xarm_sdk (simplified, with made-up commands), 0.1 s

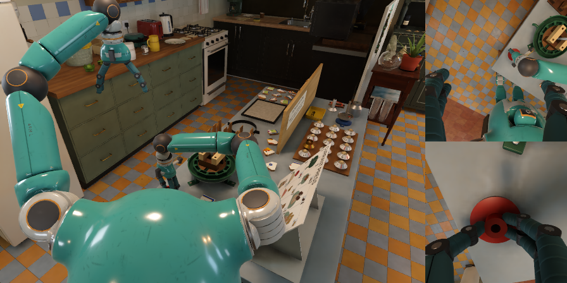R 454 49 17, 0 0 -100, -67 -74 0, 22, tips 0 -22 143, 12 16 145, -12 17 145. L 486 168 454, 0 0 -100, 0 -100 0, 126, tips 0 75 145, 12 -74 147, -12 -74 147. Base. Camera -339 -113 803, 82 -2 -57, -2 -100 1
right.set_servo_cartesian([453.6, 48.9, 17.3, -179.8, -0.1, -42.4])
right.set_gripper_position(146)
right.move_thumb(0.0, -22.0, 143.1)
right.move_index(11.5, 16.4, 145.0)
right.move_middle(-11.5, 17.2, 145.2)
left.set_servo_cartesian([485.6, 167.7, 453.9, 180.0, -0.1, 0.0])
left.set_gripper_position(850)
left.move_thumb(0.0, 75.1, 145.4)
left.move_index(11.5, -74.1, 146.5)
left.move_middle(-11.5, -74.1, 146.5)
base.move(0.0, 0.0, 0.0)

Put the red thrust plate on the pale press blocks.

right.set_servo_cartesian([454.1, 48.5, 31.4, -179.8, -0.1, -42.4])
right.set_gripper_position(46)
right.move_thumb(0.0, -2.6, 135.5)
right.move_index(11.5, 0.7, 139.2)
right.move_middle(-11.5, 1.4, 139.5)
left.set_servo_cartesian([485.5, 167.9, 454.1, 180.0, -0.1, 0.0])
